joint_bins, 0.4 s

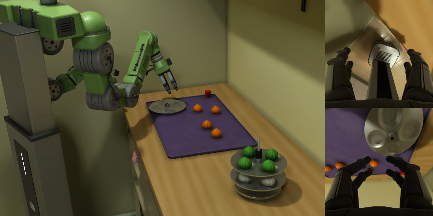R joints -29 11 49 70 83 163 67, 555 -34 973, 31 -23 -92, 57 82 -2, 34, tips 19 -25 147, 18 25 147, -18 25 146, -18 -25 147. L joints -1 -59 91 85 109 160 -142, 344 194 901, 0 0 -100, 31 -95 0, 126, tips 18 74 147, 18 -74 147, -18 -74 147, -18 74 147. Torso joints 671. Base. Camera -632 -1531 1663, 55 74 -38, 78 -62 -6

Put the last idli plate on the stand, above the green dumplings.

119 159 75 137 156 99 168 69 128 128 128 128 128 128 128 128 128 128 128 128 128 128 128 129 128 128 128 255 128 128 128 128 128 128 128 128 128 128 128 128 128 128 128 128
